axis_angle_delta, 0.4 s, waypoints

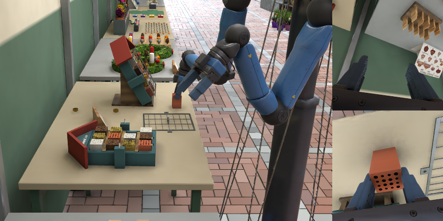R 62 -652 69, 22 -13 -97, 49 87 0, 48. L 555 133 406, 69 -12 -71, 17 99 0, 72. Base. Camera 1244 1083 797, -50 -78 -36, -85 53 2

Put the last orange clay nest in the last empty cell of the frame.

right position: 0.0 0.0 1.3; rotation: 0.22 0.19 0.96 0.1; gripper: 3.8
left position: 0.0 -0.1 0.0; rotation: 0.81 0.34 0.48 0.1
base: 0.0 0.0 0.0
